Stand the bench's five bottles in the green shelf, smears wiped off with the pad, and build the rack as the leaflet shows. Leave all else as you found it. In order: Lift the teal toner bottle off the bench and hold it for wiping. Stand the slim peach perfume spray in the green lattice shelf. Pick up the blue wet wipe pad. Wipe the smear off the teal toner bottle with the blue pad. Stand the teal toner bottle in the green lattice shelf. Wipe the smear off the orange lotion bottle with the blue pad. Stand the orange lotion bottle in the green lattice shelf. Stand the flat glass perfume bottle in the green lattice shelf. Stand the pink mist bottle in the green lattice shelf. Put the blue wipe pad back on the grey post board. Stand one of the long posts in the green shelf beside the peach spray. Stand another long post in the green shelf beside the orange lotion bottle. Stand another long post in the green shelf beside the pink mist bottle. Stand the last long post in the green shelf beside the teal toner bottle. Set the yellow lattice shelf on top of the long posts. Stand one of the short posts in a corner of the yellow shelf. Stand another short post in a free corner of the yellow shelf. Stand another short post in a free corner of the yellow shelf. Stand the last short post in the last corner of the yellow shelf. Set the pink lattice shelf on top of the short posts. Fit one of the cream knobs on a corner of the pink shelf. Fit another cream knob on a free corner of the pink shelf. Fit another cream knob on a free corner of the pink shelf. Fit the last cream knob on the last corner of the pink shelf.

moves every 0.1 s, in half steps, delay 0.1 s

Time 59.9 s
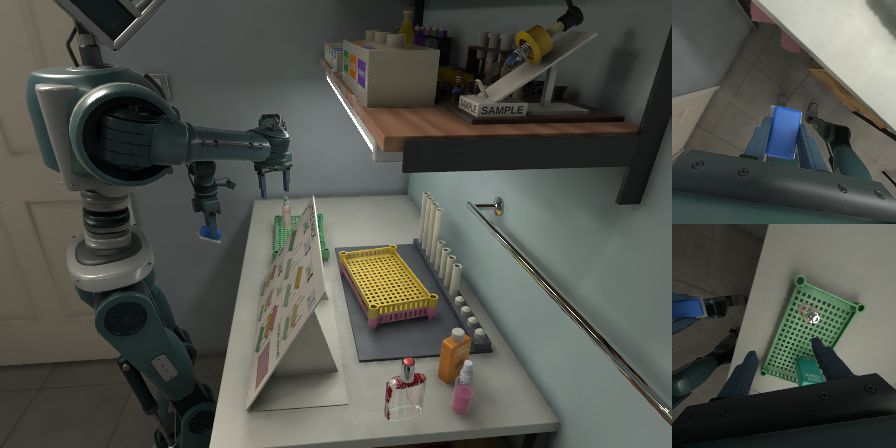C526 R450630565500600501574499568074e462572490 L402659549500600500552500415035e356581604

B498492521
hold
hold
hold
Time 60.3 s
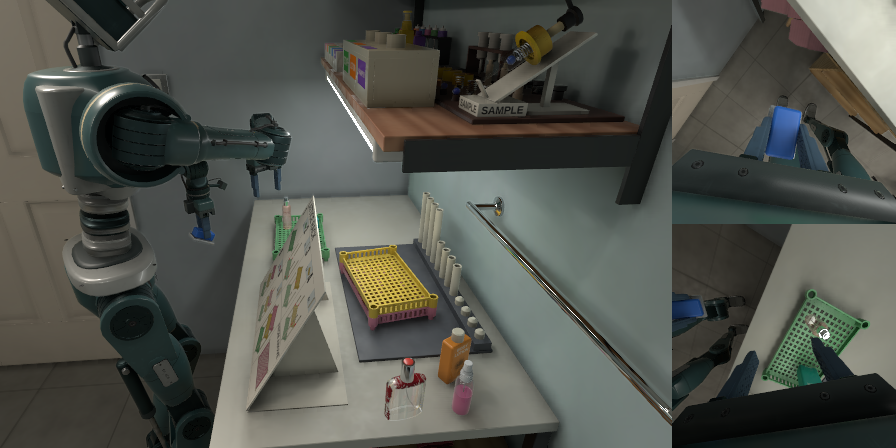C526 R445631567500600501569499573074e462572493 L398659547500600500558500419035e348581599

hold
hold
hold
E488499
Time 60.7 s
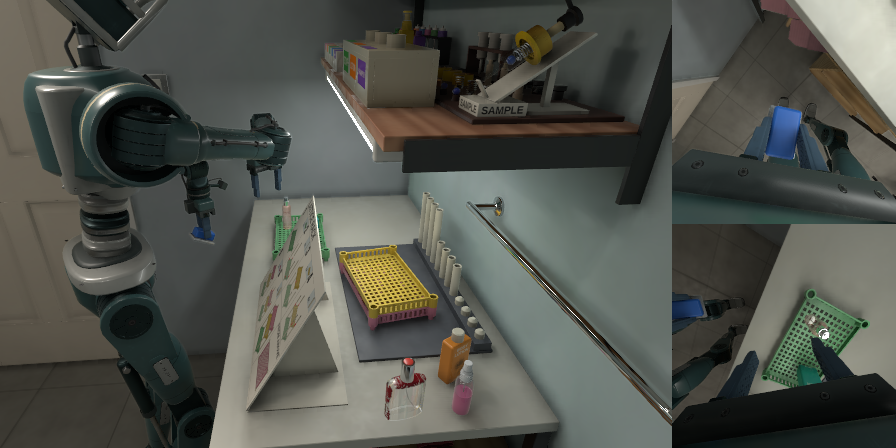C526 R445631567500600501569499573074e462572493 L398659547500600500558500419035e348581599

E462499
E428499
E401499
E390499
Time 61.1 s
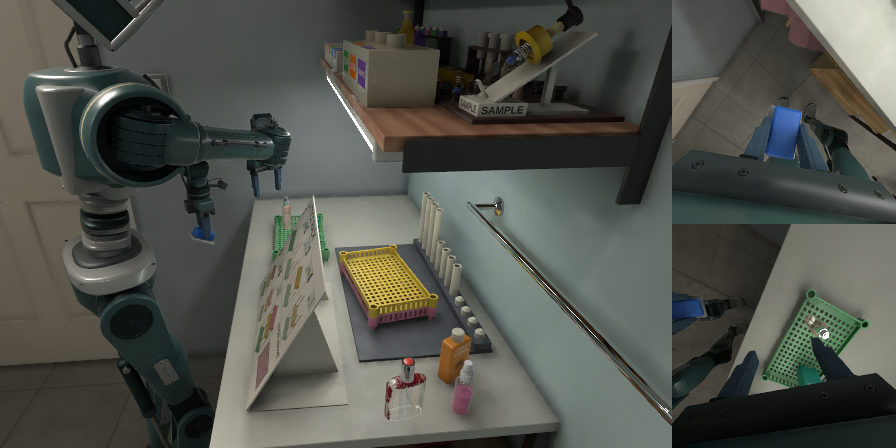C526 R445631567500600501569499573074e462572493 L398659547500600500558500419035e348581599

E398499
E425500
hold
hold
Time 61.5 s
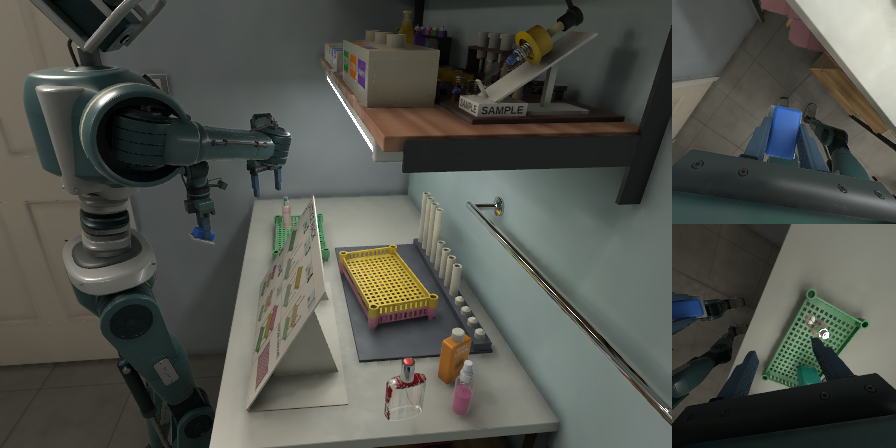C526 R445631567500600501569499573074e462572493 L398659547500600500558500419035e348581599

hold
hold
hold
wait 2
R542500488498492512512
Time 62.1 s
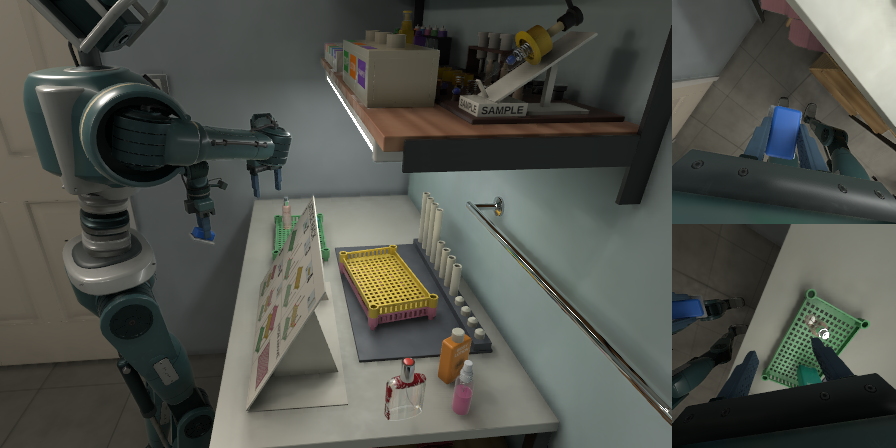C526 R445631567500600501569499573074e462572493 L398659547500600500558500419035e348581599

R582500474496484524500
R604502463496480528500
R598504454498480526500
R592506446498482520500
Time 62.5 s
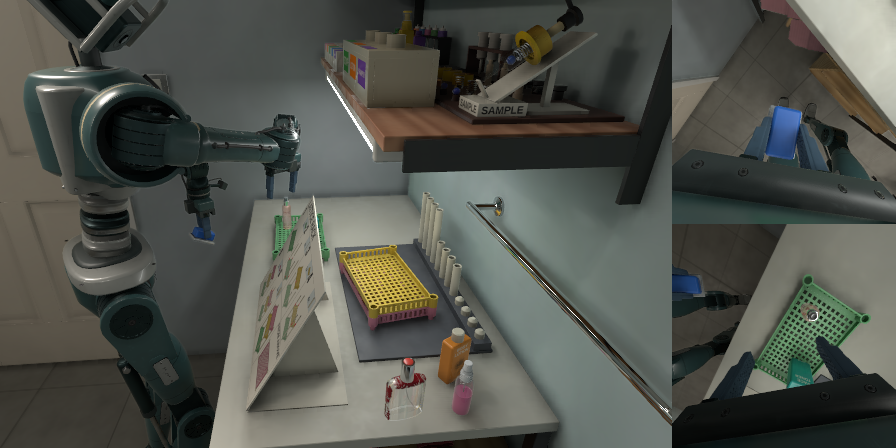C526 R459631562487599498561510579086e468573488 L398659547500600500558500419035e348581599

R588508440500484516500
R584510432500486514500
R580512426500486510500e536502450
R574514420500486506500e538500442
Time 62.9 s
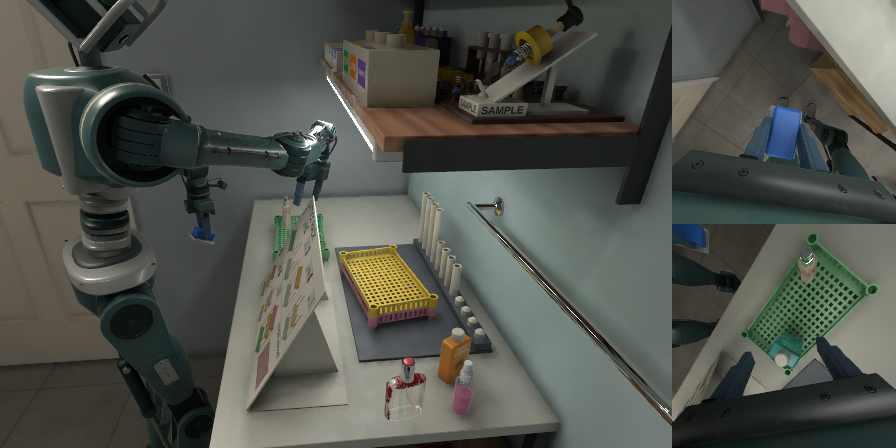C526 R478632550474596495549518585086e475574479 L398659547500600500558500419035e348581599

R570514416500488502500e538502436
R562516412500492500500e536506428
R560518406500492498500
R556518404498494496500
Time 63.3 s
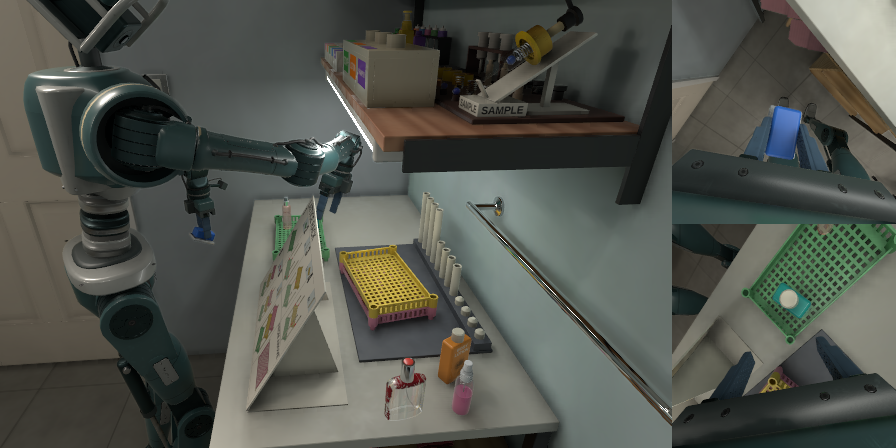C526 R493635532472596493541519589086e483575466 L398659547500600500558500419035e348581599

R554516402498496494500
R550514402498498492500
R548514400498498490500
R547512398498500488500e512490412
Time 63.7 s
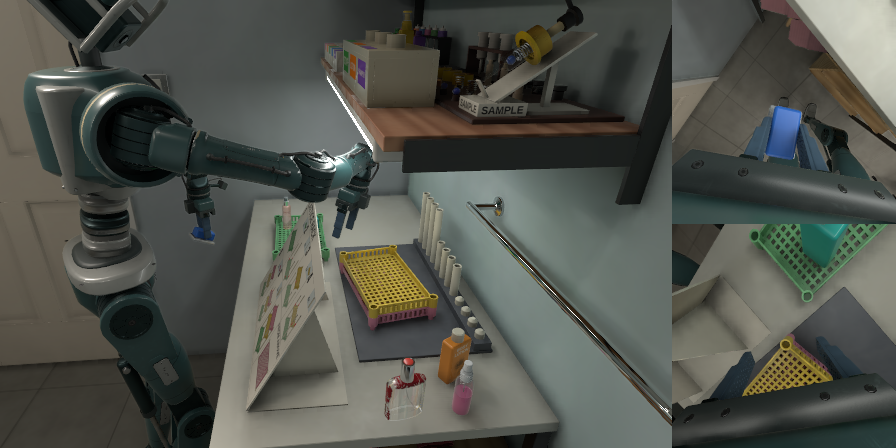C526 R505639512476597491539517591086e488576447 L398659547500600500558500419035e348581599

R547510398496504484500
R545508396496506480500
R545506396496510478500
R547502396494514476500
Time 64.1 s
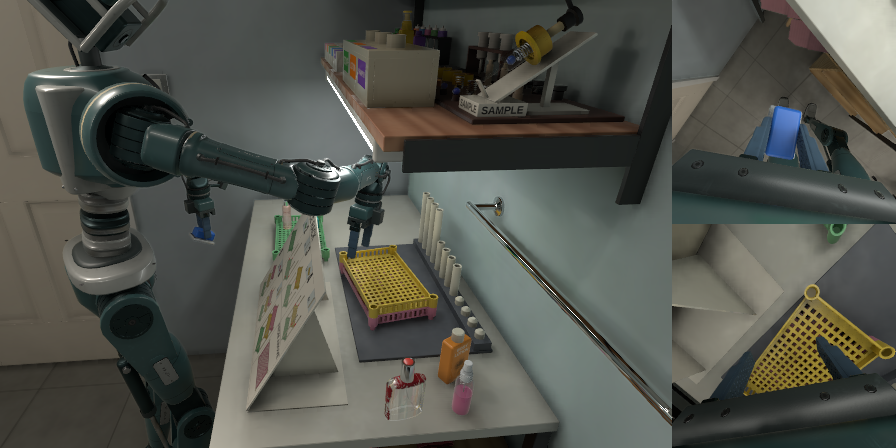C526 R516642487490599490543514589086e489574423 L398659547500600500558500419035e348581599

R549502396494516474500
R552502400494520472500
R558500402494524472500e484480438
R564498406494526474500e488480454
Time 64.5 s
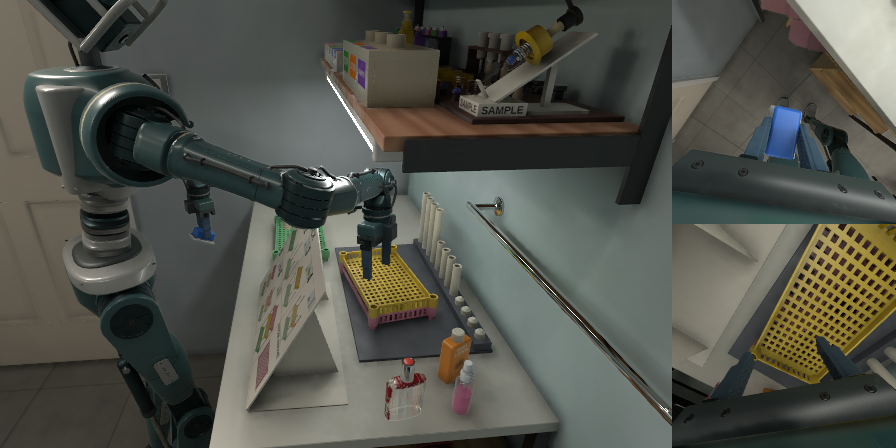C526 R526642468505599487555508583086e487571411 L398659547500600500558500419035e348581599

R568498408494526476500
R570496408494528480500
R568494408496526486500
R564488406496524490500
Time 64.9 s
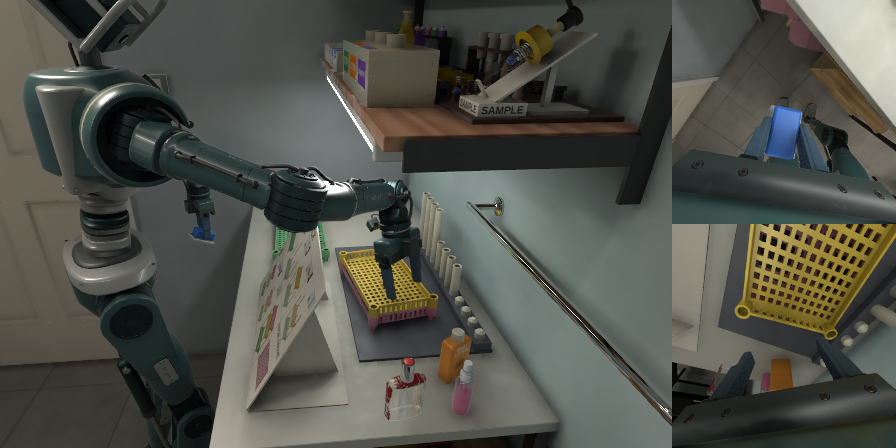C526 R543642446520596480573499568086e484568401 L398659547500600500558500419035e348581599

R556484408496522494500
R546482414494518498500
R534482428496512500500
R522486448498508500500
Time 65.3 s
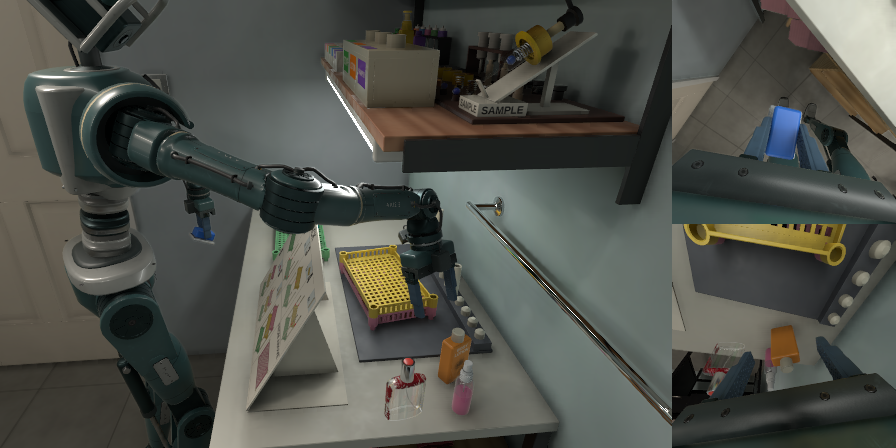C526 R554638427520594474582499557086e483567399 L398659547500600500558500419035e348581599

R514490464498506500500
R506496482
hold
R500500500
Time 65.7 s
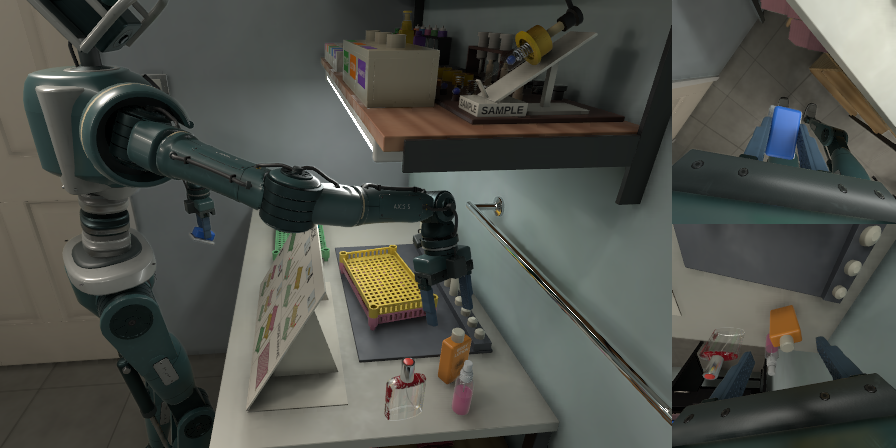C526 R557637420518594472584500554086e483567399 L398659547500600500558500419035e348581599

hold
R502504500
R506524496e504502510
R512546492
R514558488500498500500
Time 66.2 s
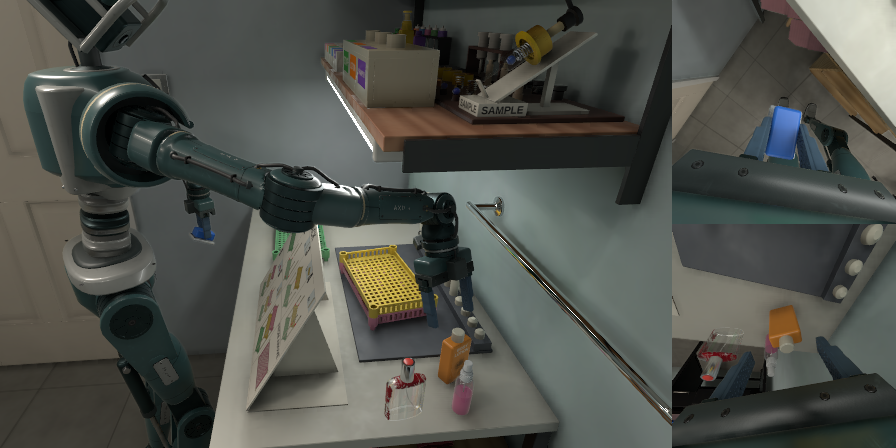C526 R557639420518594472584500554086e483567400 L398659547500600500558500419035e348581599

R510560486
R508552486
R506544490
R504534492
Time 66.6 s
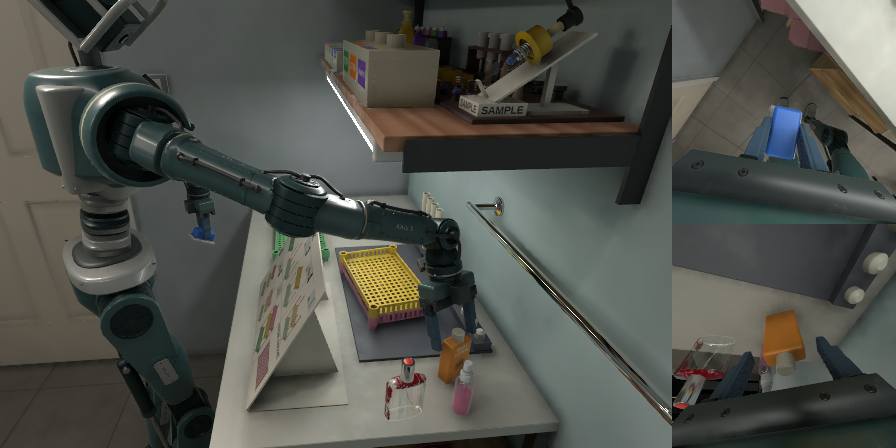C526 R560652417518594472584500555086e485573406 L398659547500600500558500419035e348581599

R504526494
R504516496
R502510500
hold
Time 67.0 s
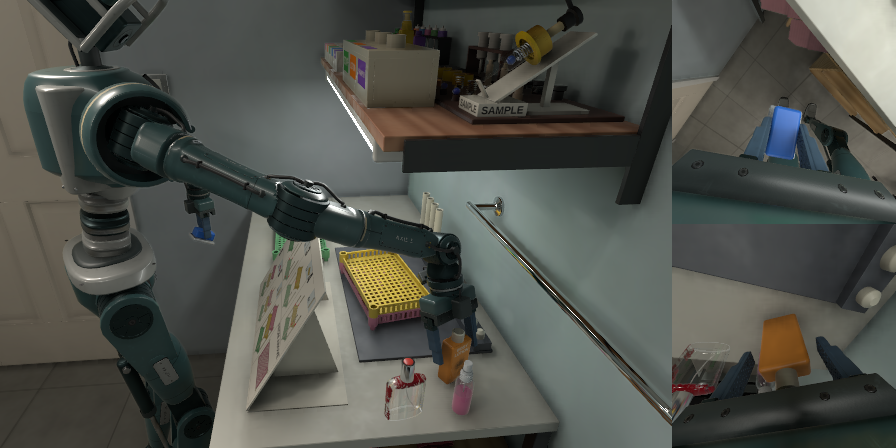C526 R561657416518594472584500555086e485576408 L398659547500600500558500419035e348581599

hold
R500500498500500500494
hold
R500500500500500500494
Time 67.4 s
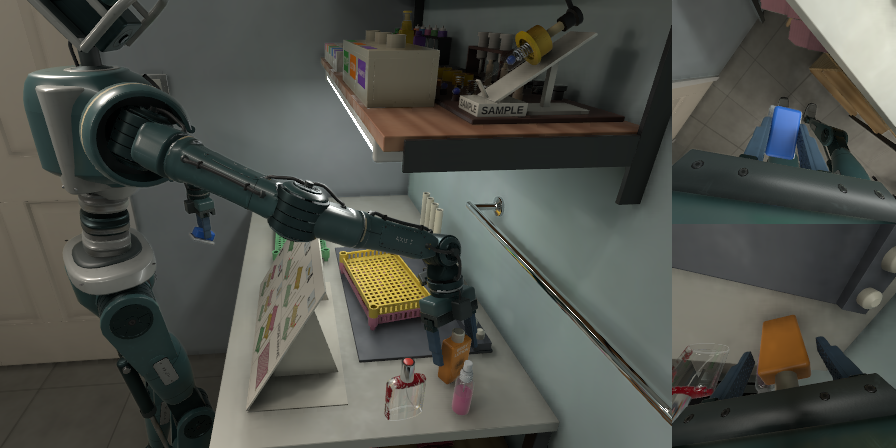C526 R561657416518594472584500555083e485576409 L398659547500600500558500419035e348581599

R500500500500500500494
R500500500500500500494
R500500500500500500494
R500500500500500500494
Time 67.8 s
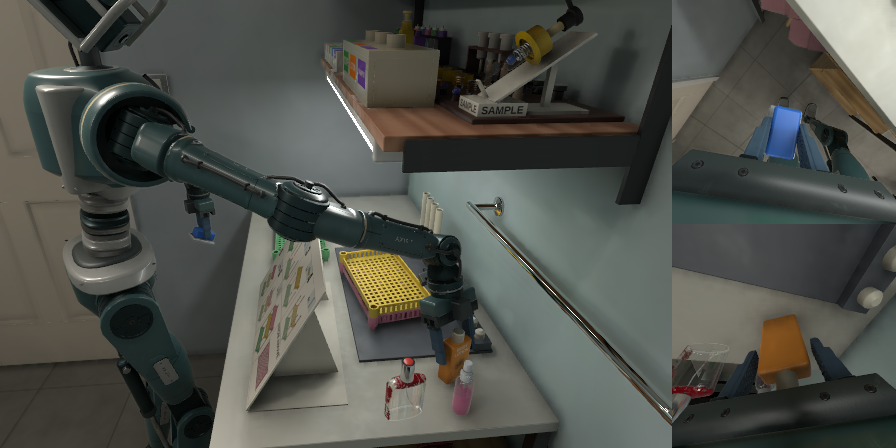C526 R561657416518594472584500555071e485576409 L398659547500600500558500419035e348581599

R500500500500500500494
R500500500500500500494
R500500500500500500494
R500500500500500500494
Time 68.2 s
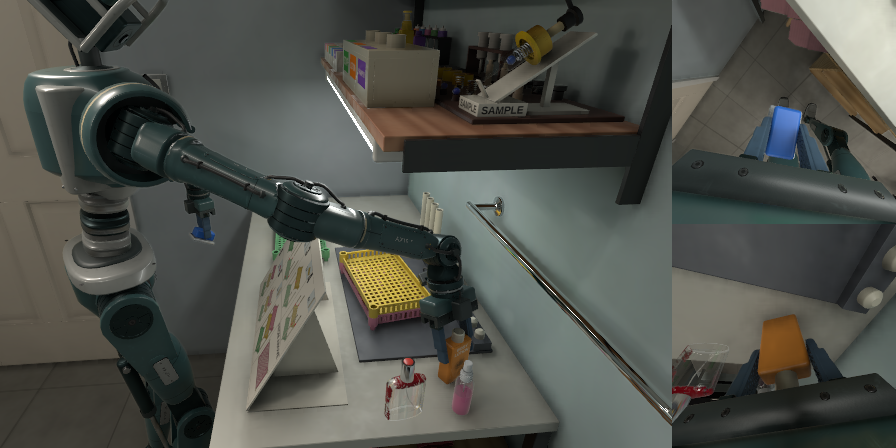C526 R561657416519594472584500555059e485576409 L398659547500600500558500419035e348581599

R500500500500500500494
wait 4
R500492500
R500482500
R500468500
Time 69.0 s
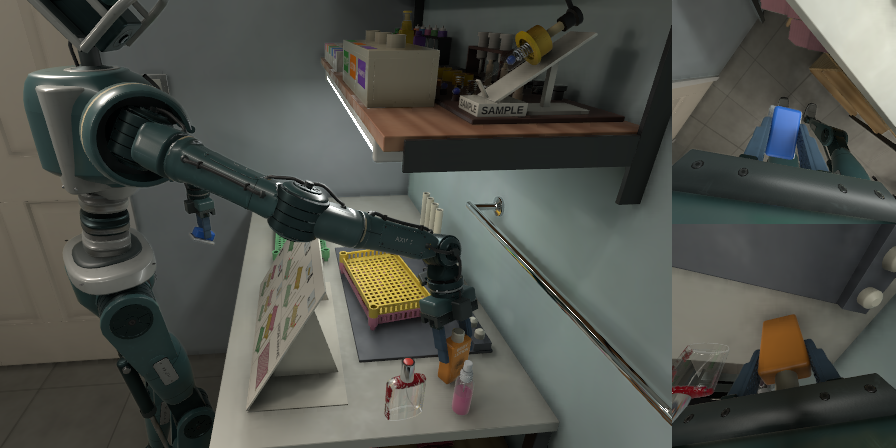C526 R561657416518594472584500555056e485575408 L398659547500600500558500419035e348581599

R500456506500498498500
R502442538502488490500
R506432572504478482500
R504434590504470480500
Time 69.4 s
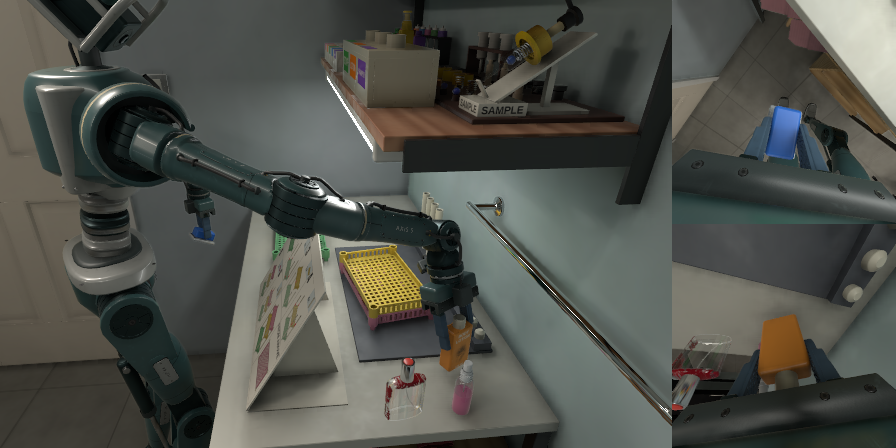C526 R561646421525593475580495560056e484570401 L398659547500600500558500419035e348581599

R502442592504468482500e498478486
R500454590502466482500e502478494
R500460590502466484500e504488502
R496468590502464486500e504498506
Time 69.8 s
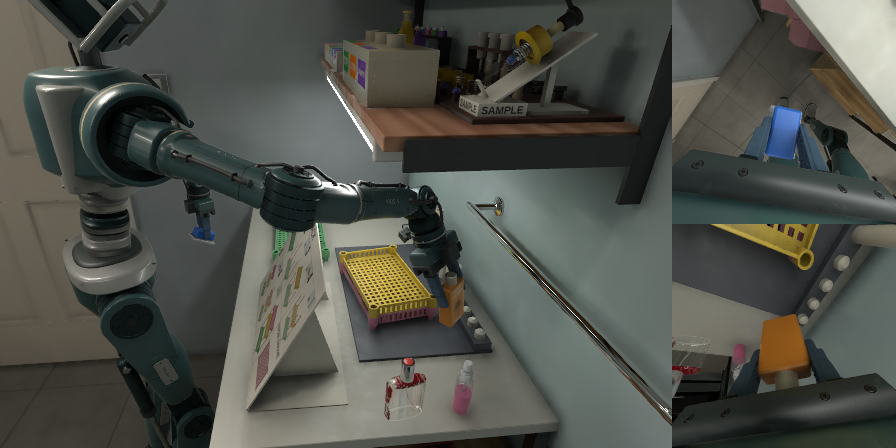C526 R561635438541590483565484575056e483566399 L398659547500600500558500419035e348581599

R494474588500464488500e504502510
R492482582500464488500e506500512
R490486580500464488500
R490490576498464490500
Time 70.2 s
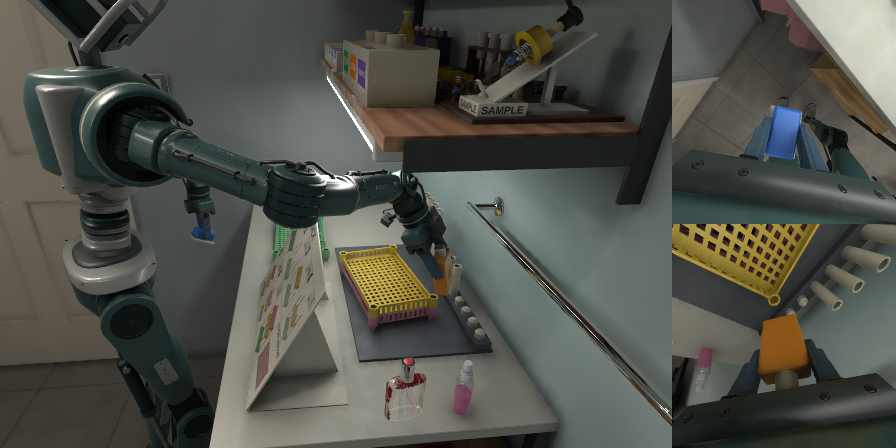C526 R560630457552585496541479589056e484566401 L398659547500600500558500419035e348581599

R488494574498462490500
R486496570498462492500
R484500564498464492500
R480502562498464492500
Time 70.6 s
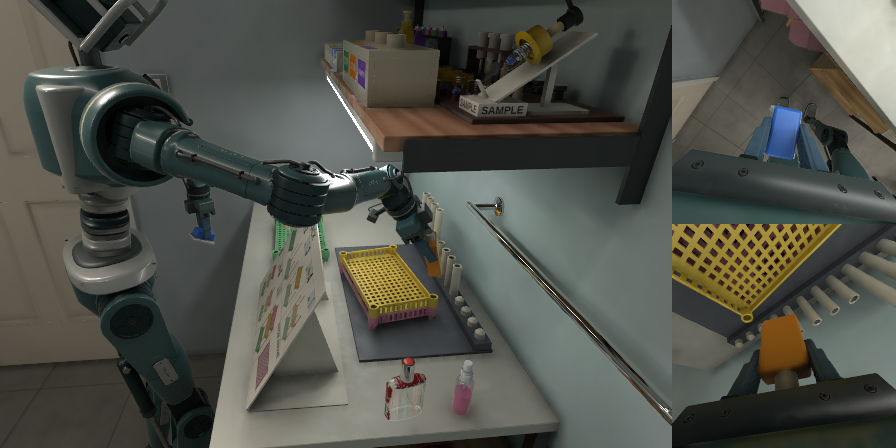C526 R557628472557581511513478597056e485567404 L398659547500600500558500419035e348581599

R480504556498462494500
R480504552498462494500
R478504548496462494500e504496506
R474504544496462494500e504496506
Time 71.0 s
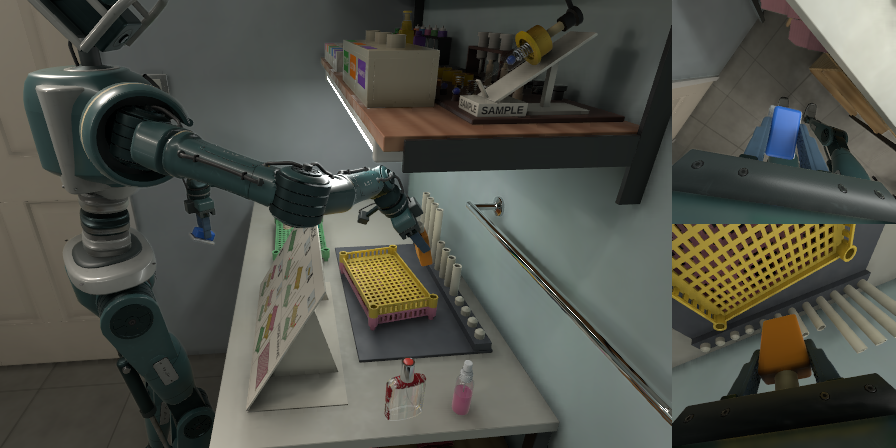C526 R553629485557578526485479597056e486568406 L398659547500600500558500419035e348581599

R474502540498462494500e502496502
R474502536498462496500
R476502530498466496500
R484500518500478498500
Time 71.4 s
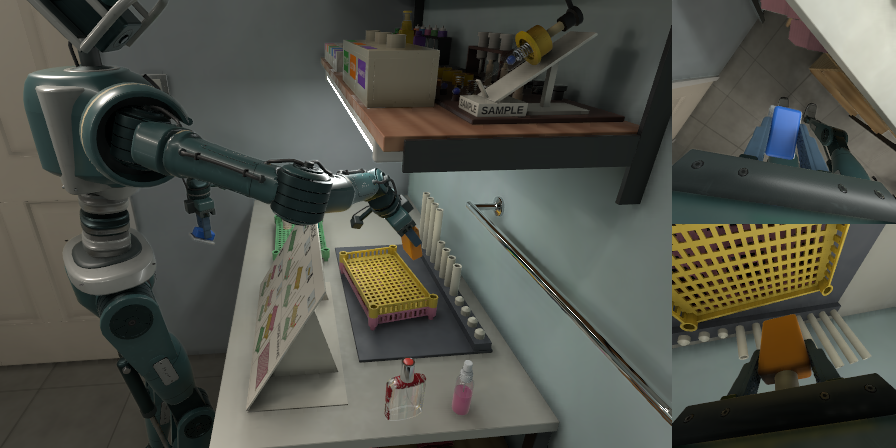C526 R546630494550577540455483588056e486567407 L398659547500600500558500419035e348581599

hold
R500500498500500500500
hold
hold
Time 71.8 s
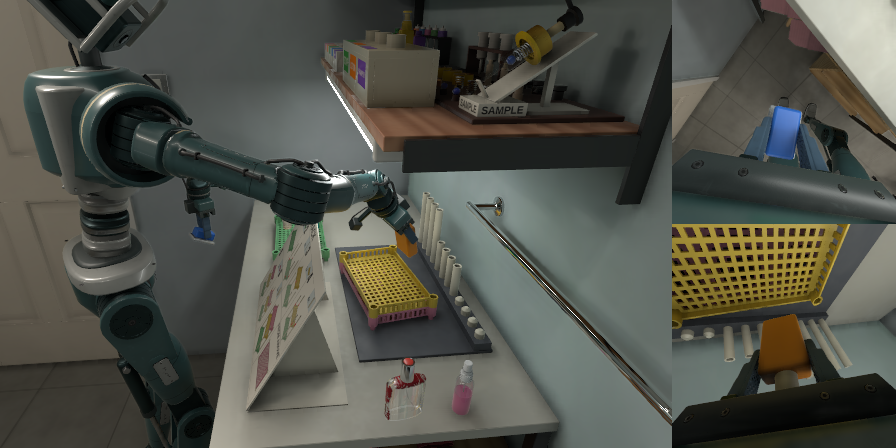C526 R545630496547576544449483584056e486567406 L398659547500600500558500419035e348581599

R486500510498484498500
R474500522498468496500
R470500524498462496500
R470500522498462496500
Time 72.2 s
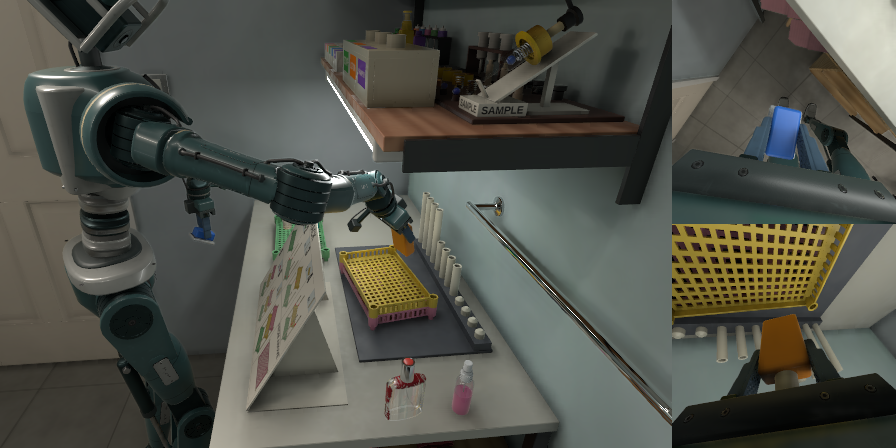C526 R541630499542576549437485576056e486567406 L398659547500600500558500419035e348581599

R468498520500462496500
R466498520500462498500
R466496518498462498500
R468496520498462496500 L506496500498500498500
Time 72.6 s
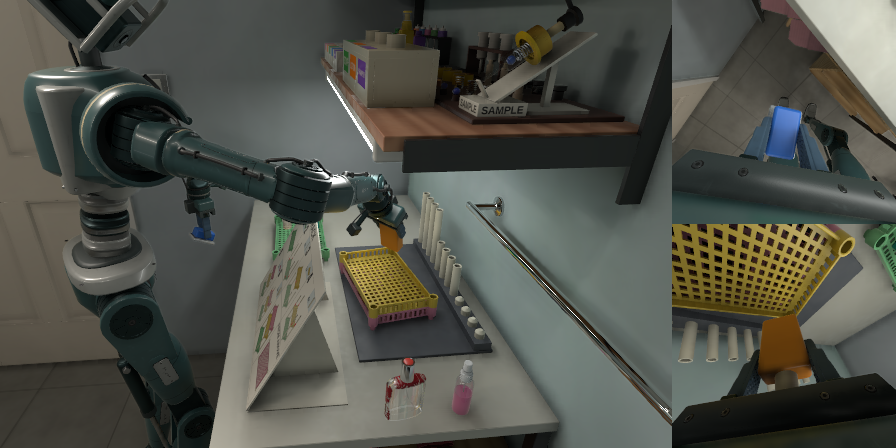C526 R535630502530576558420487558056e486566405 L398659547500600500558500419035e348581599

R466494522500462496500 L538482502494494486500
R464494522500462496500 L572464504488488474500
R466490524500462496500 L588456506484486470500
R466490528500462498500 L590454506484488468500
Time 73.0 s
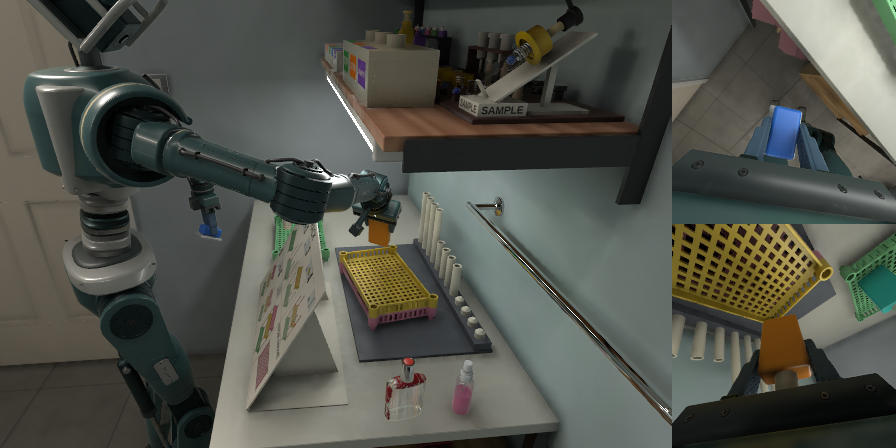C526 R528629507515575564407490534056e486567406 L406655547510599495561490421035e347580600

R464488532500462498500e508500522 L592452506484488466500
R466486536500462496500 L592452506484486466500
R466482542500462496500 L590452506484486468500e508494502
R466480546502460498500 L590452506484486468500e510496502
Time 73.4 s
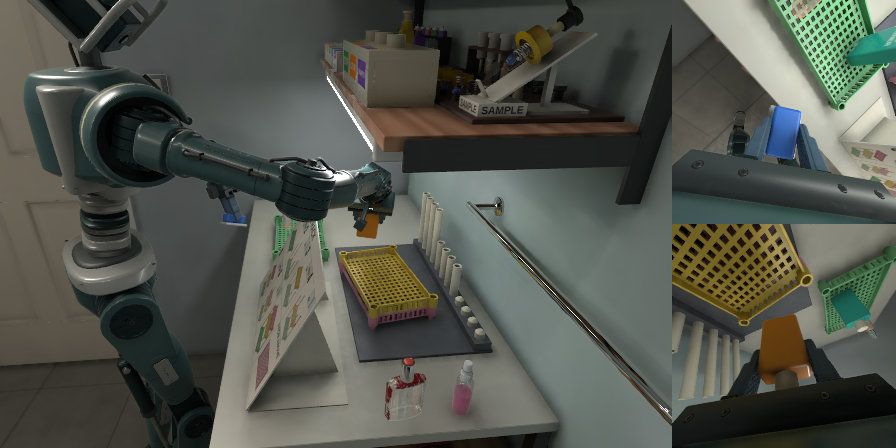C526 R520626513498575566401492507056e488568411 L425646549534593486563466430035e347578600

R468478552502462498500 L590452508484486466500e512502498
R468478554502462498500 L588452506484486466500
R466474558504462498500 L588450506484488468500
R466476558504462498500 L588450508484488468500
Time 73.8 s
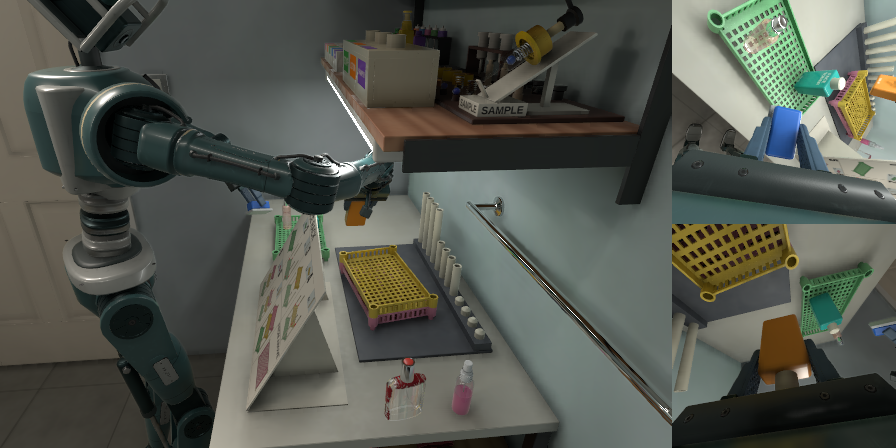C526 R513622524480575564403494478056e490569422 L445635550557580480559444442035e350579600

R466476560504464498500 L588448508484486468500
R466478558504464498500 L586448508484486466500
R464480552506462498500 L586448508484486466500e530526486
R460486542506462498500 L586450510484486468500
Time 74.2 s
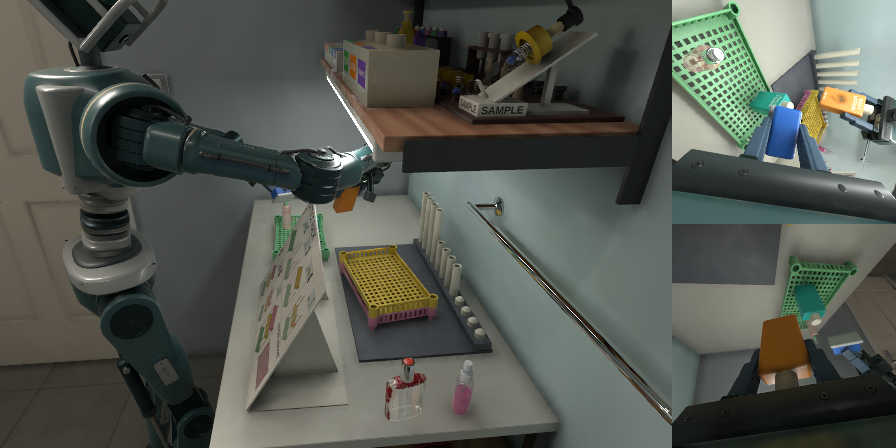C526 R505617536464573558413496451056e491570437 L464624551576562478548425455035e355583598

R456496524506464500500 L588448510484486468500
R456502508508466500500e496502526 L580450508486488470500
R472504498506480500500 L548470506492492480500
R490500498502492500500 L516490502
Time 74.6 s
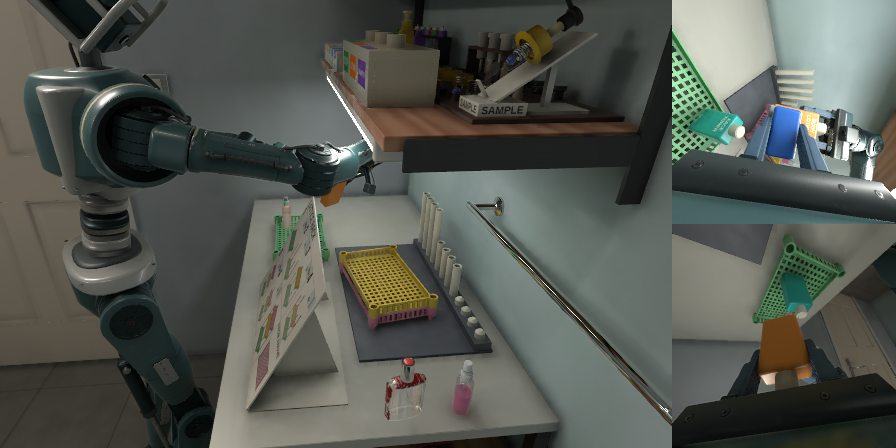C526 R496616542449570549431500428056e490571447 L484612554590538480531410470035e364592592

hold
hold
L514512486
L530522472
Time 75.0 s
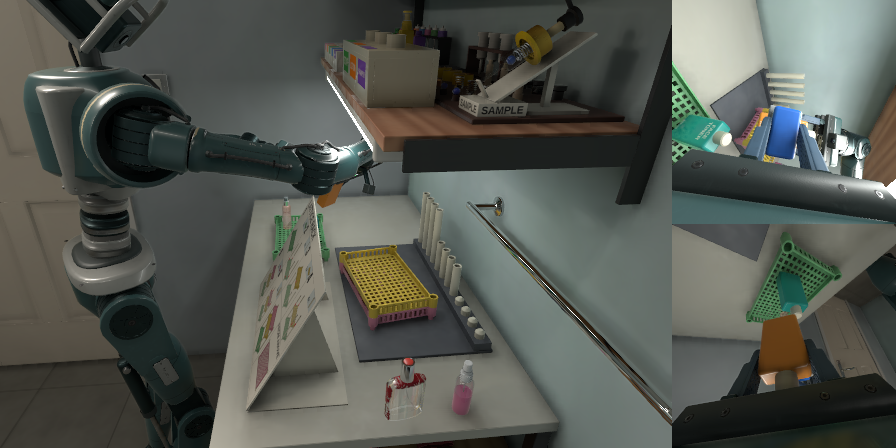C526 R495616542448570548432500427056e490571448 L484612554591536481530409471035e364592592

L534524468e536522474
L528520474e530516478
L520514478e522512482
L514510484
